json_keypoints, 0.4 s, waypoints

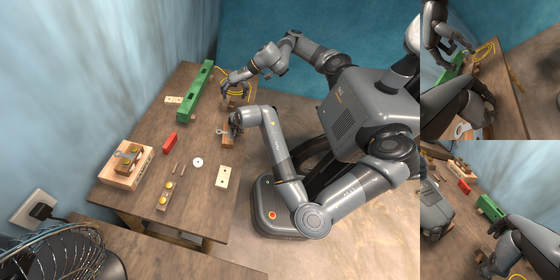R 503 -165 112, 0 0 -100, 100 2 0, 68, tips 17 4 124, 27 89 125, 6 89 125, -13 40 67. L 479 -24 25, 0 1 -100, -14 99 1, 4, tips 17 -31 123, 25 -60 125, 6 -43 75, -13 -41 66. Base. Camera 608 555 674, -1 -62 -78, -100 -6 6
{"right": {"points": [504.0, -165.0, 232.1, 459.4, -166.0, 112.3, 547.4, -163.9, 111.9], "thumb": [16.7, 4.5, 123.6], "index": [27.4, 88.8, 124.9], "middle": [5.6, 89.2, 124.6], "ring": [-13.1, 40.2, 67.0]}, "left": {"points": [479.2, -25.4, 145.2, 477.6, -12.1, 25.4, 481.1, -36.1, 25.1], "thumb": [16.9, -30.7, 123.2], "index": [24.6, -59.6, 124.7], "middle": [5.6, -43.4, 74.6], "ring": [-13.1, -40.6, 66.3]}, "base": [0.0, 0.0, 0.000]}

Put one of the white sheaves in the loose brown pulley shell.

{"right": {"points": [503.9, -165.0, 232.1, 459.3, -166.0, 112.4, 547.4, -163.9, 111.9], "thumb": [16.7, 3.2, 122.9], "index": [27.6, 88.4, 125.1], "middle": [5.6, 89.4, 124.8], "ring": [-13.1, 40.2, 67.4]}, "left": {"points": [491.1, -25.6, 147.6, 489.9, -14.1, 27.7, 492.9, -34.5, 27.5], "thumb": [16.5, -32.3, 123.8], "index": [24.4, -60.2, 124.9], "middle": [5.6, -43.5, 75.2], "ring": [-13.4, -40.6, 66.4]}, "base": [0.1, 0.0, 0.000]}
